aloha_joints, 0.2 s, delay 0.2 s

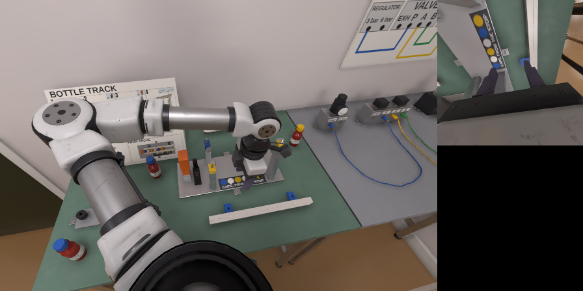R joints -36 100 90 133 82 89 -6, 542 -155 118, 0 10 -99, -100 1 0, 57. Torso joints 686. Base. Camera 247 -16 625, 64 -14 -75, -21 -98 0
[-0.633, 1.751, 1.573, 2.325, 1.431, 1.550, -0.099, 0.52, 0.686, 0.000, 0.000, 0.000]

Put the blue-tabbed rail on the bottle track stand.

[-0.307, 1.714, 1.705, 2.308, 1.486, 1.520, -0.397, 0.52, 0.686, 0.000, 0.000, 0.000]
